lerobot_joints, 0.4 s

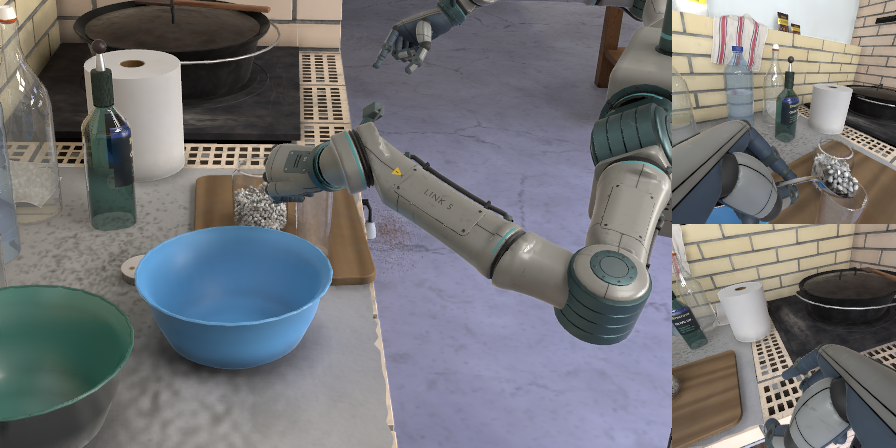R joints 138 78 44 106 -52 -49 54, 567 -251 199, 1 69 -73, 98 -14 -12, 19, tips 15 28 122, 21 95 122, 5 29 74, -8 26 66, -19 29 67. L joints 151 108 39 118 -69 -53 47, 522 305 190, 21 -67 -71, -98 -16 -14, 0, tips 14 -40 123, 21 -51 120, 5 -29 72, -9 -20 80, -20 -31 85. Torso joints 768. Camera -33 1489 792, 34 -82 -46, -92 -40 3
{"right_j1.pos": 138.4, "right_j2.pos": 78.3, "right_j3.pos": 43.9, "right_j4.pos": 105.7, "right_j5.pos": -52.4, "right_j6.pos": -48.7, "right_j7.pos": 54.4, "right_grip.pos": 21, "right_thumb_x.pos": 15.1, "right_thumb_y.pos": 27.5, "right_thumb_z.pos": 121.8, "right_index_x.pos": 21.3, "right_index_y.pos": 95.0, "right_index_z.pos": 121.6, "right_middle_x.pos": 5.3, "right_middle_y.pos": 28.6, "right_middle_z.pos": 73.8, "right_ring_x.pos": -8.0, "right_ring_y.pos": 26.2, "right_ring_z.pos": 66.5, "right_little_x.pos": -18.7, "right_little_y.pos": 28.5, "right_little_z.pos": 66.6, "left_j1.pos": 150.7, "left_j2.pos": 108.1, "left_j3.pos": 39.2, "left_j4.pos": 117.5, "left_j5.pos": -69.1, "left_j6.pos": -53.3, "left_j7.pos": 46.8, "left_grip.pos": 0, "left_thumb_x.pos": 13.9, "left_thumb_y.pos": -39.8, "left_thumb_z.pos": 122.9, "left_index_x.pos": 21.1, "left_index_y.pos": -51.3, "left_index_z.pos": 120.0, "left_middle_x.pos": 5.1, "left_middle_y.pos": -28.9, "left_middle_z.pos": 71.7, "left_ring_x.pos": -9.2, "left_ring_y.pos": -20.2, "left_ring_z.pos": 79.8, "left_little_x.pos": -19.5, "left_little_y.pos": -30.8, "left_little_z.pos": 84.9, "t1.pos": 767.8}

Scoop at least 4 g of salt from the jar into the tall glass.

{"right_j1.pos": 138.4, "right_j2.pos": 78.3, "right_j3.pos": 43.9, "right_j4.pos": 105.7, "right_j5.pos": -52.4, "right_j6.pos": -48.7, "right_j7.pos": 54.4, "right_grip.pos": 20, "right_thumb_x.pos": 15.5, "right_thumb_y.pos": 27.9, "right_thumb_z.pos": 121.3, "right_index_x.pos": 21.3, "right_index_y.pos": 94.4, "right_index_z.pos": 122.1, "right_middle_x.pos": 5.3, "right_middle_y.pos": 28.6, "right_middle_z.pos": 73.7, "right_ring_x.pos": -8.7, "right_ring_y.pos": 26.2, "right_ring_z.pos": 68.6, "right_little_x.pos": -16.2, "right_little_y.pos": 28.8, "right_little_z.pos": 64.4, "left_j1.pos": 149.7, "left_j2.pos": 99.3, "left_j3.pos": 42.5, "left_j4.pos": 119.0, "left_j5.pos": -74.7, "left_j6.pos": -60.0, "left_j7.pos": 56.1, "left_grip.pos": 0, "left_thumb_x.pos": 12.7, "left_thumb_y.pos": -46.2, "left_thumb_z.pos": 120.8, "left_index_x.pos": 20.9, "left_index_y.pos": -49.8, "left_index_z.pos": 119.6, "left_middle_x.pos": 4.8, "left_middle_y.pos": -28.2, "left_middle_z.pos": 78.7, "left_ring_x.pos": -7.2, "left_ring_y.pos": -17.7, "left_ring_z.pos": 71.9, "left_little_x.pos": -16.5, "left_little_y.pos": -30.1, "left_little_z.pos": 82.9, "t1.pos": 767.9}
